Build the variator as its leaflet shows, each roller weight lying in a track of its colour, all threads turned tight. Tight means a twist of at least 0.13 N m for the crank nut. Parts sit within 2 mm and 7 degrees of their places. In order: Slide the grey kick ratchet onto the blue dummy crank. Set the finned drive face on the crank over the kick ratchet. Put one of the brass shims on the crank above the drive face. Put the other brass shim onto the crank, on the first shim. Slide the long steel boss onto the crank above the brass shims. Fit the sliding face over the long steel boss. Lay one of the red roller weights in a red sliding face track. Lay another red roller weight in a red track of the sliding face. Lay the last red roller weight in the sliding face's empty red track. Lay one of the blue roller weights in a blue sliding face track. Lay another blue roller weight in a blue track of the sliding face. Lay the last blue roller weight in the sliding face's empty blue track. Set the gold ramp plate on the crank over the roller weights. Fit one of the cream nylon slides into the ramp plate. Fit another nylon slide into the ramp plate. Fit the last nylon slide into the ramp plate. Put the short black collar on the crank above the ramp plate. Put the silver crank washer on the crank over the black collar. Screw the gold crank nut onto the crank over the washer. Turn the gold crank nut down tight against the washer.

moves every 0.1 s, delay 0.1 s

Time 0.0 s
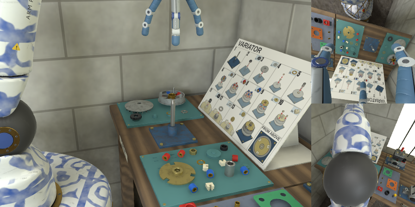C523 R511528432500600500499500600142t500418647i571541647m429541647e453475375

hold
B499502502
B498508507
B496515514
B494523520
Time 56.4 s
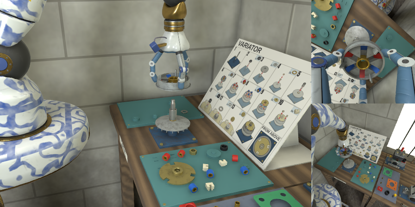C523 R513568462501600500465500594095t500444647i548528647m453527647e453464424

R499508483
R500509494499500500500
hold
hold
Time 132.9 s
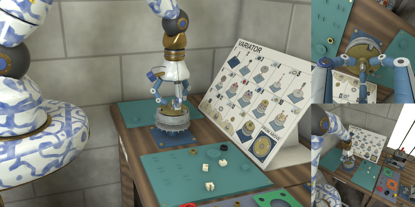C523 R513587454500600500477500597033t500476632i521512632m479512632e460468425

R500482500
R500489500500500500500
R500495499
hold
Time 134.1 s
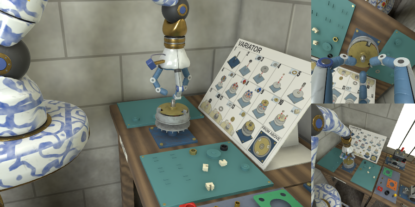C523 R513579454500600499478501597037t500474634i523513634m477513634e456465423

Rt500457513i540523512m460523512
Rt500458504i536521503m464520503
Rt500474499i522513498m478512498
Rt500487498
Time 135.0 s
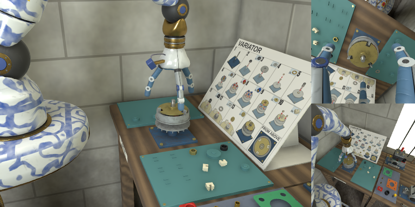C523 R513578454500600499478501598142t500421647i570540647m431540647e456465423

R508490482500509500500t500508499i491495499m509495499
R512497475500512500500t500505499i491495499m509495499
R513505472500514500500t500504500i490494500m510494500
R512510471500516500500t500505500i489494500m511494500
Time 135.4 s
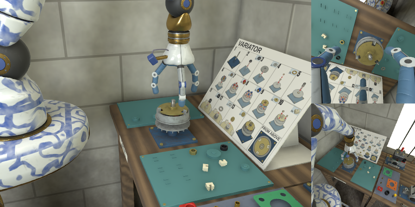C523 R516574447500600500490500599115t500434647i556533647m444533647e455464421

R512513472500516500500t500507500i489494500m511494500
R512514473500516500500t500508500i490494500m510494500
R512515473500516500500t500509500i490494500m510494500
R512516474500516500500t500509500i490494500m510494500
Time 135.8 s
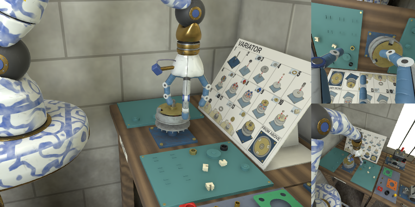C523 R521580435500600500513500599091t500441647i544525646m457525646e459466418

R512516474499515500500t500509500i490494500m510494500
R512516474499515499500t500508500i490494500m510494500
R511516474500516499500t500511500i490494500m510494500
R511516473500516500500t500512500i490494500m510494500
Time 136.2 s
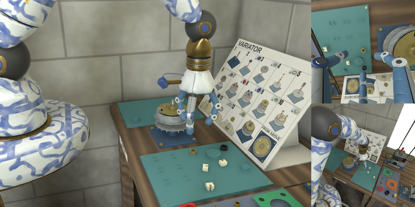C523 R526587424500600499536501593065t500452647i532518647m468518647e465470416

R512516474500516500500t500512500i491495500m509495500e514512497
R512517474500515499500t500512500i496497500m504497500
R511517475500513499500t500513500i496498500m504498500
R509517479500510500500t500502499i496498499m504498499
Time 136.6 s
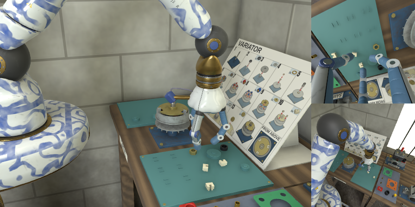C523 R531593414500600500555500584041t500466647i522513647m478513647e471475414

R507516485500507500500t500508496i486492494m514492494
R503511492t500504500i499500500m501500500
R501505497500501499500t500508498i494496497m506496497
Rt500497502i506503503m494504503
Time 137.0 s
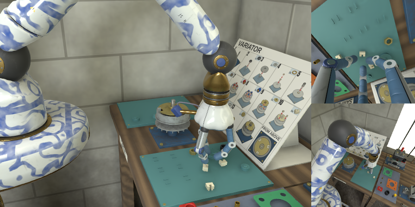C523 R534600406500600500565500576022t500476645i514508644m486508644e476480411

Rt500498501i503502501m497502501
Rt500499501i506503502m494503502
Rt500501501i503502501
Rm498501501
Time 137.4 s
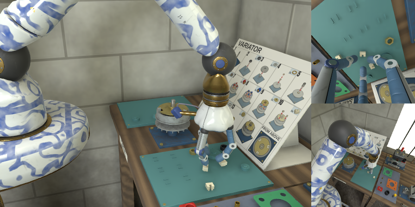C523 R534601405500600500566500576027t500476646i518510646m482510646e476480411

hold
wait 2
R500504500
R499509499
R499513499
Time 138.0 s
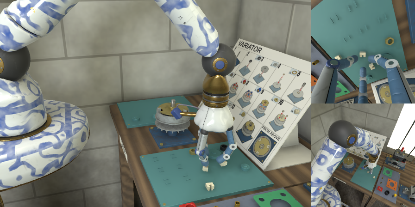C523 R534602405500600500565500576029t500477647i519511646m480511647e477481411

R499514500
R500511500
R500506500499500500500
R500503500
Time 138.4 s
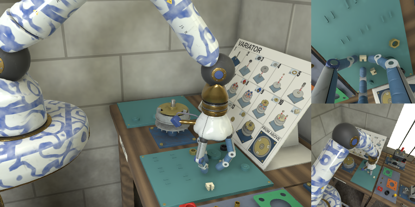C523 R534607405500600500565500576029t500477647i519511646m480511647e479483411

hold
hold
hold
Rt500506500i496498500m505497500
hold
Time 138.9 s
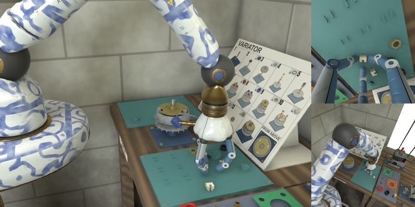C523 R534607405500600499565501576029t500477647i519511646m480511647e480484411

Rt500505500i496498500m505497500
Rt500503499i497498499m503498499
Rt500505497i494496497m506497497
hold
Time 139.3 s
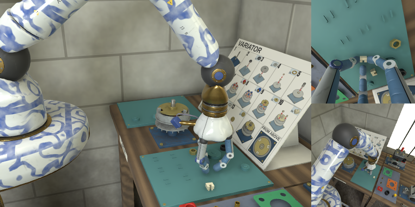C523 R534607405500600499565501576018t500483647i515510646m486508646e480484411

Rt500505498m504498498
Rt500504499i496495498
hold
hold
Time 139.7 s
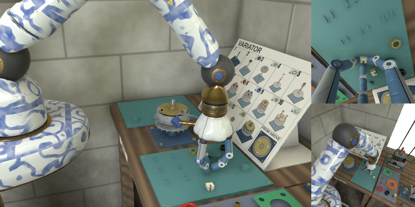C523 R534607405500600499565501576013t500484646i514510646m490506644e480484411

R500498500
R500494500
R499488501
R498481502500501500500
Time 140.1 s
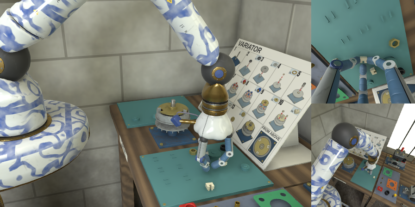C523 R534606405500600499565501576013t500484646i514510646m491506644e479483411

R496478505500505500500
R493478509500511501500
R491479513500519501500
R489481515500528500500
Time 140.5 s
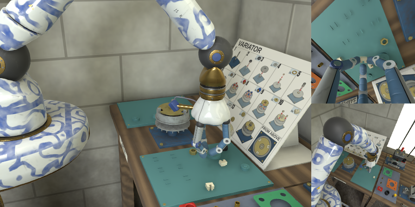C523 R532598407500600499571501570013t500484646i514510646m491506644e474478413

R488484516500534500500i497494498
R487486518500539500500
R487487519500541501500
R486488519500541501500
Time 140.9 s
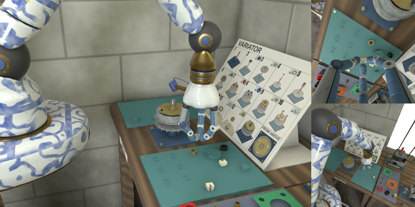C523 R527591414500600499596500529013t500484646i514509646m491506644e467473420

R486490519500542500500
R486490520500542500500
R486491520500541500500
R485492520500541500500
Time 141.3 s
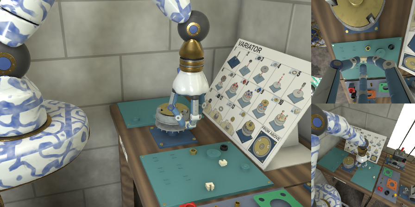C523 R521585424500600499592500461014t500484646i514509646m491506644e460469428

R485492520500542501500e483496519
R485493520500542501500e483497519
R486493521500541500500e482497517
R485494521500541500500
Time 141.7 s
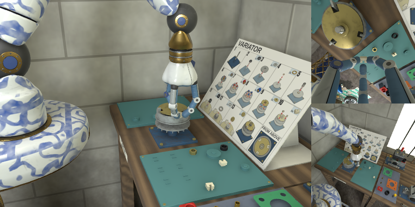C523 R514582432500600499553500415014t500484646i515509646m491506644e453467435

R485494521500540501500
R485495521500537501500
R485495520499530500500
R484495520500522500500
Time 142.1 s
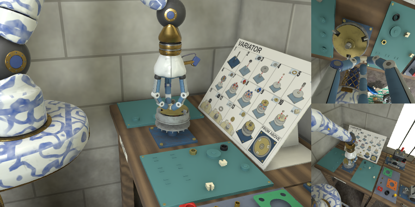C523 R508580441500600500499500400014t500484646i515509646m491506644e445466441

R486495519500513500500
R489496516
R492497511500501501500
R496499505
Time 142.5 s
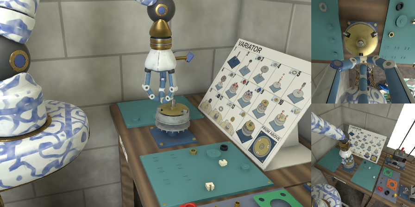C523 R502578449500600499483499402014t500484646i515509646m491506644e439465444

hold
R500500500500500500500
hold
hold
hold
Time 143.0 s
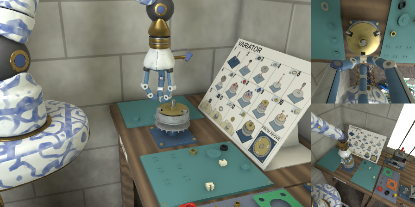C523 R502578450499600499483499402014t500484646i515509646m491506644e438465444

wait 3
R501505500
R501509501500500499500
R500511501
R500511501
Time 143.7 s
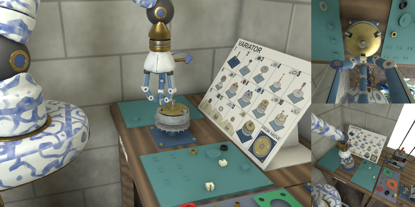C523 R502580450500600499482499402014t500484646i515509646m491506644e439465445

R500508500
R500504500
R499502500
R499502500
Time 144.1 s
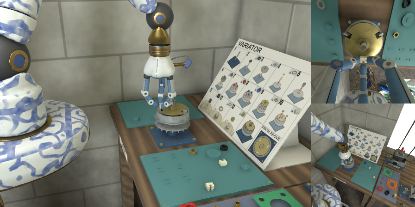C523 R502583450500600499483499402014t500484646i515509646m491506644e441467446

hold
hold
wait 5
R500500499498500506500
R501501499496499511500
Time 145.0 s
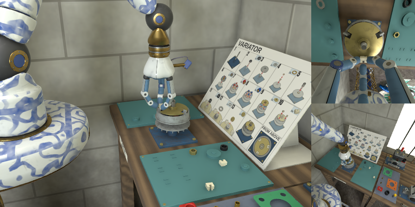C523 R502584450500600499483500402014t500484646i515509646m491506644e441467446

R502502499497499508500
R501501500499500503500
R499500500
R499501500500500499500
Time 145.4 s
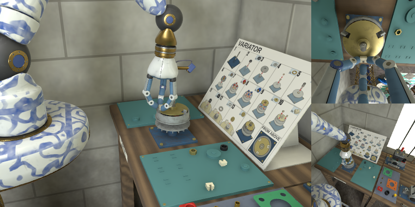C523 R502584449490599496484494402014t500484646i515509646m491506644e445470449

R499503500501500496500
R498503499503500493500
R498502499502500494500
R499500499
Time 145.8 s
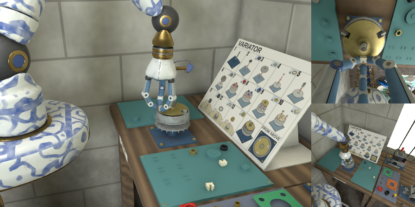C523 R502585450495600498483497401014t500484646i515509646m491506644e443469448

hold
hold
Rt500503499i497495498
R500500500501499500500t500501500i499498500
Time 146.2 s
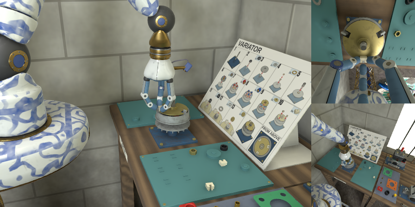C523 R501585449497600498483498401014t500484646i515509646m491506644e442468448

Rt500499500i501500500m499500500
R500500500500500500500t500499500i501501500m499501500
R500498500t500498499i502501499m498501500
R500497500t500497500i502501500m497502501
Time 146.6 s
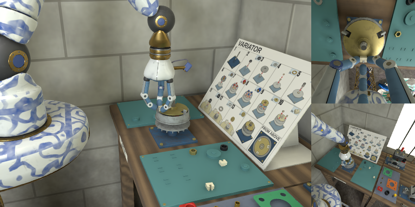C523 R501585449498600499484498401016t500483647i516510647m490506644e442468447

Rt500496500i503502500m496502500
R500499500i502501500m495503501
Rt500498500m495503501
Ri501500500m495503502
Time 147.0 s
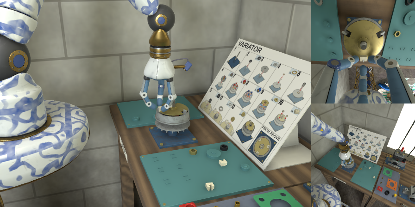C523 R501584449498600498484498401023t500479647i518511646m486508644e442468447

Rt500499500
hold
hold
R500493500m499501500
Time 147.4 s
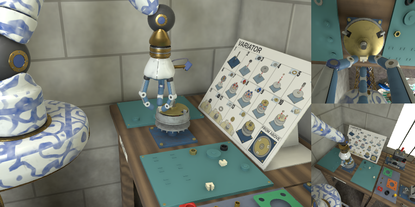C523 R501584449498600498484498401028t500478647i519511646m482511646e442468447

R500487499
R503487493
R508492484500499500500
R514500471500494500500
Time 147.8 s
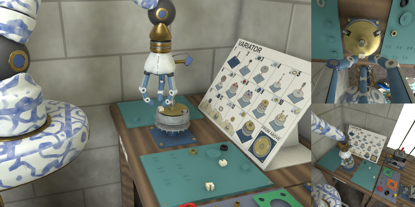C523 R502580447498600498484498401029t500478647i519511646m481511646e440466445

R519508461500486500500
R522513455501478500500
R523514453501471499500
R522514453501468499500
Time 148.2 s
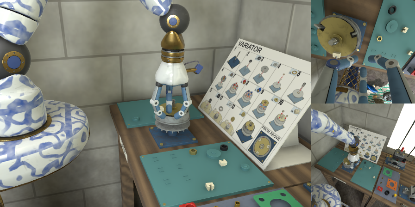C523 R511584431497600499509499400029t500478647i519511646m481512646e449467440

R522514453501468499500
R523514452501468499500
R523514452500467499500
R522514452500467499500
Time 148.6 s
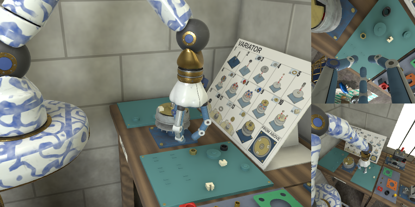C523 R520590410498600499553500415029t500478647i519511646m481512646e462471429

R522514453500467499500
R521514455501468498500
R519514460501470498500
R513513473500478499500
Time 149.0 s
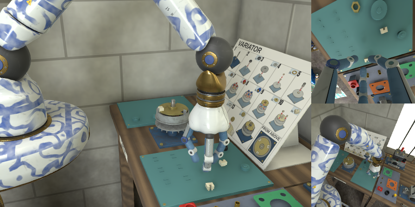C523 R529596391499600500586500450029t500478647i519511646m481512646e473477416

R507511486499486499500
R503507494499493499500
hold
hold
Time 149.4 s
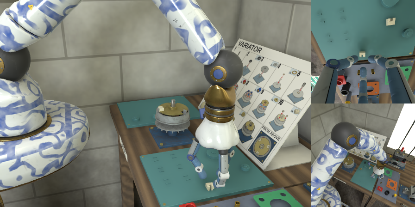C523 R532600385500600499594500467029t500478647i519511646m481512646e478482409

R499499501500500500500
hold
R500500500
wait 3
R499506500t500501500i499499500m501499500
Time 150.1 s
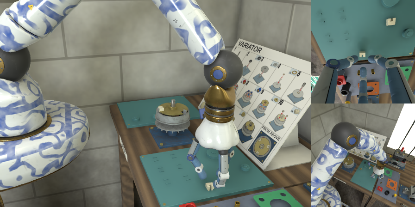C523 R532600385500600499594500467029t500478647i519511646m481512646e478482409

R499512500t500507498i493495497m507495497
R499513499t500502500i499499500m501499500
R499511499t500506498i492496497m507496497
R500509500t500498501i502502502m498501502
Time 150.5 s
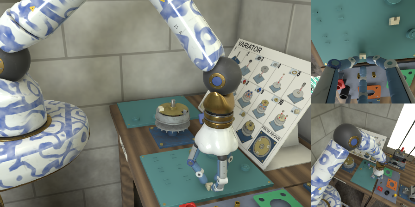C523 R532604385500600499594500467020t500482646i515509645m484509645e479483409

R500507500
R500504500
Ri503501501
Ri501500500
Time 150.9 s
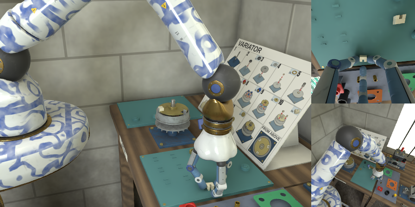C523 R532607385500600499594500467023t500480646i516510646m484509646e481485408

hold
Rt500503500i497498500m503499500
Rt500502499i497498499m503498499
Rt500504498i494496497m506496497
Rt500501500i499499500m501499500
Rt500503499i496497498m503498498
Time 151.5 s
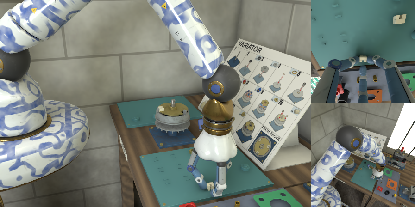C523 R532607385500600499594500467019t500482646i515509646m486508646e481485408

Rt500504499m503498499
Ri495497498
Ri497497499
Ri497496499
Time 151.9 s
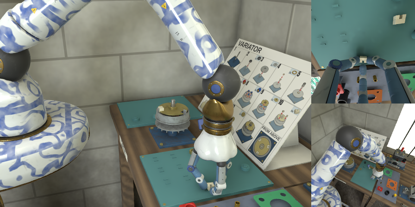C523 R532607385500600499594500467015t500483646i514509646m489506644e481485408

Ri497495498m501500500
R500499500t500504499
R500496500
R500493501
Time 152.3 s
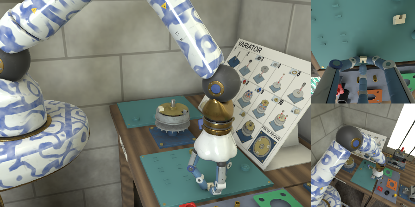C523 R532607385500600499594500467014t500483646i514509646m490505644e481485408

R499488504
R498484509
R496481522500496501500e489488516
R494481534500492501500e486486521
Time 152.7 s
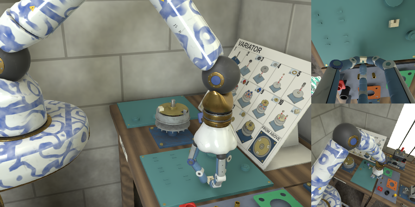C523 R532603387500600499594499467013t500483646i514509646m491505644e478482410

R492481543500487500500
R491481545500484500500
R491481546500482501500
R492482547500481501500
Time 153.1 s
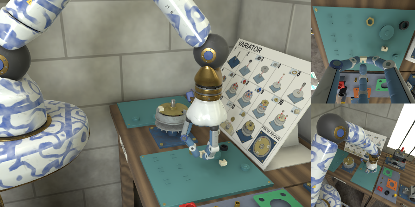C523 R528594403500600499599499484013t500483646i514509646m491505644e471475418

R492482547500481500500
R492481546501481500500
R492481546501481501500
R492482545500482501500t500504498i498494498
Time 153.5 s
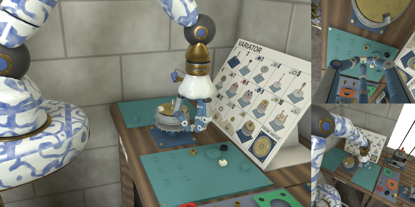C523 R525586423500600499599500512013t500483646i514509646m491505644e463470424

R492483543500485500500
R493485538500489500500
R495489528500494501500
R497493517
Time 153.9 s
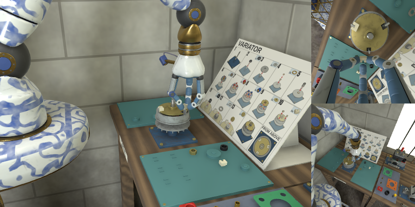C523 R522580440500600499595500532014t500483646i515508646m491505644e457468429

R498497508
R500499502501500500500
hold
hold
